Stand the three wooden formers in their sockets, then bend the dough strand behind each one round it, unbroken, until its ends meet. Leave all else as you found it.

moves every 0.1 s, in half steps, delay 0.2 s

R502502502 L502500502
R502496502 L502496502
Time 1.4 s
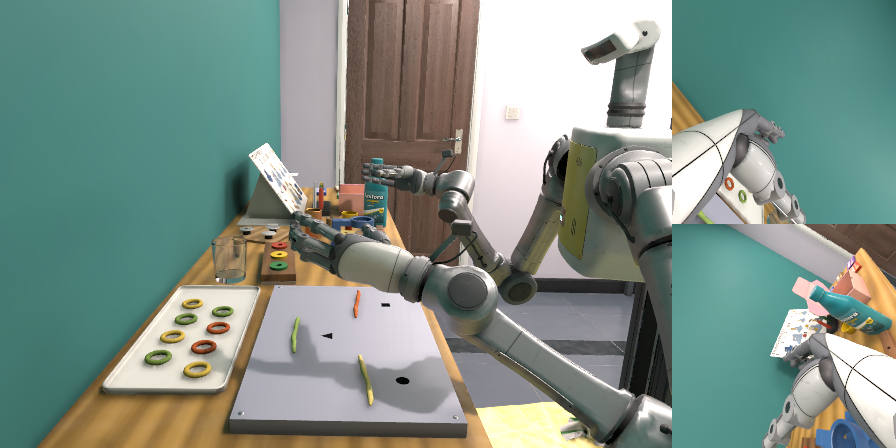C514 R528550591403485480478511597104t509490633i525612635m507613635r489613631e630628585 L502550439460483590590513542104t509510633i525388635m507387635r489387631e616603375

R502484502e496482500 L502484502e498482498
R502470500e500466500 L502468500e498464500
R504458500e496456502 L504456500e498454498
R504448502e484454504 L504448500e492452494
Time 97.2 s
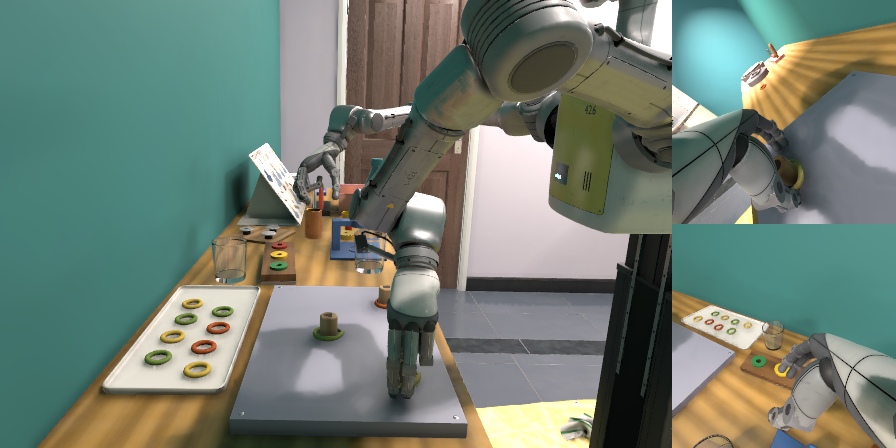C514 R493563562520587454402514485053t513516634i526585635m507585635r489543571e584512638 L526596410499600494512506599065t512490634i525409635m507409635r489456571e549486385

hold
L504504500
hold
Lt500498500
L504496500
L508488502500500500500
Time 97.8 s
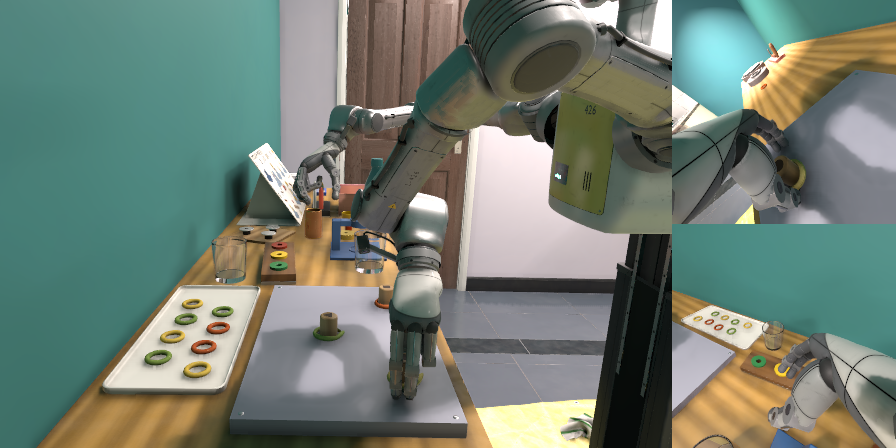C514 R493563562520587455402514485053t513516634i526585635m507585635r489543571e583512638 L527596409499600494512506599065t512490634i525409635m507409635r489456571e550486384

L518486510506500498500
L530488517514500498500t500501500
L542490523520500496500
L548488527522500494500
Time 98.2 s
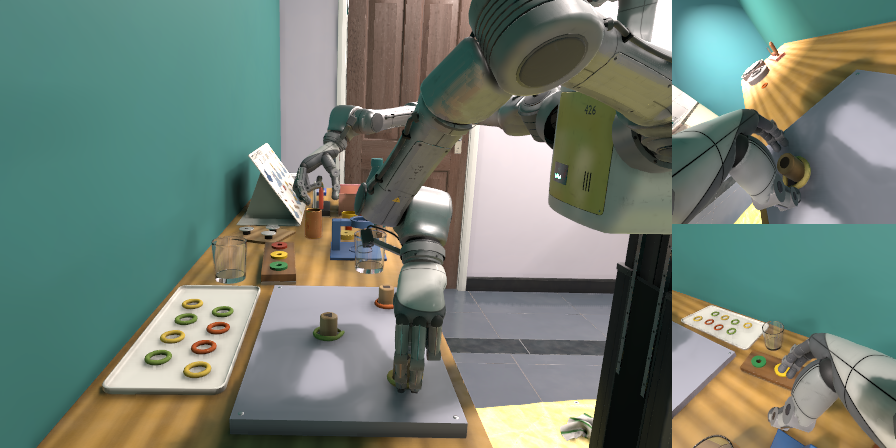C514 R493563562520587454402514485053t513516634i526585635m507585635r489543571e584512638 L530594412500600499512501599063t512488634i525409635m507409635r489456571e552484382

L538490523520500496500
L528494516514500498500
L516498508
L506500504502500498500
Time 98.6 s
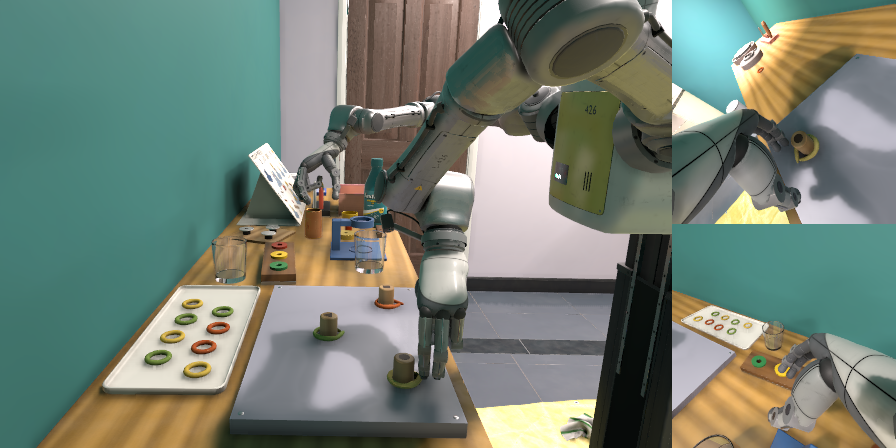C514 R493563562520587454402514485053t513516634i526585635m507585635r489543571e584512638 L539591417503599512512487598064t512489634i525409635m507409635r489456571e557483376

hold
hold
L502490498
L502474498
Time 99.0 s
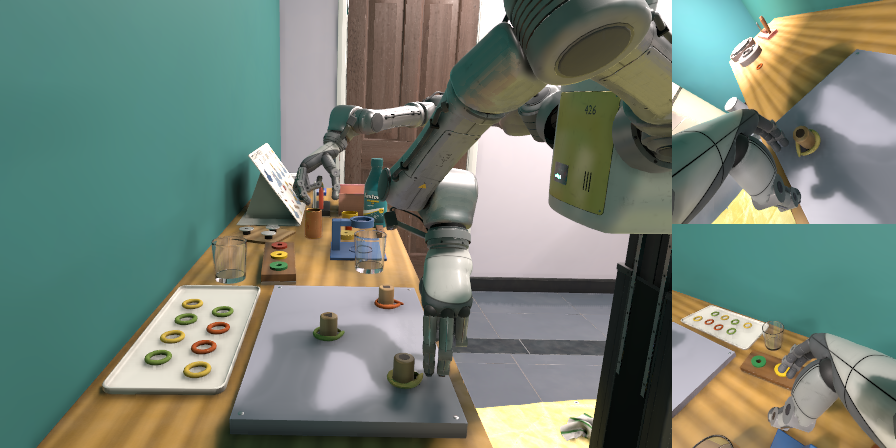C514 R493563562520587455402514485053t513516634i526585635m507585635r489543571e583512638 L539591418504599513512486598064t512489634i525409635m507409635r489456571e557482376

L502456500498500504500
L504442500496500508500e520456498
L506430502492500516500e518448506
L506422502490498522500
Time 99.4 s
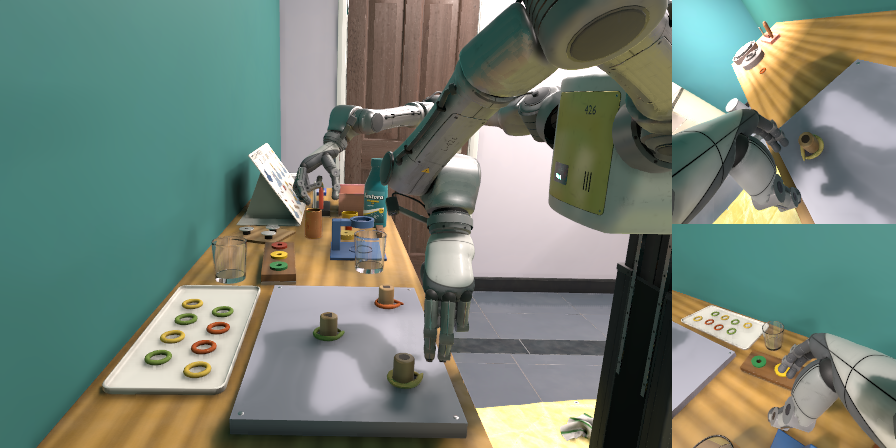C514 R493563562520587455402514485053t513516634i526585635m507585635r489543571e583512638 L539582418501599512512488599064t512489634i525409635m507409635r489456571e561476375

L506430502490498524500
L506444500490498520500
L504460500492500514500
L502476500494500508500
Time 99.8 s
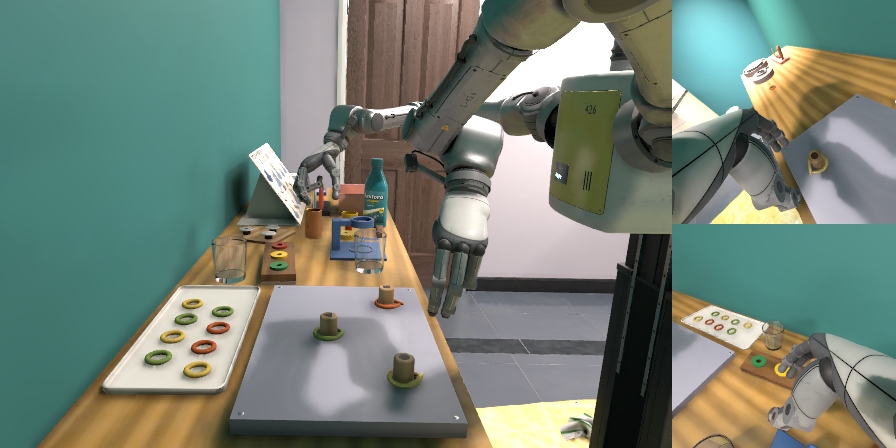C514 R493563562520587454402514485053t513516634i526585635m507585635r489543571e583512638 L539566418484599505512497599064t512489634i525409635m507409635r489456571e565467375

L502490500498500504500
hold
hold
hold
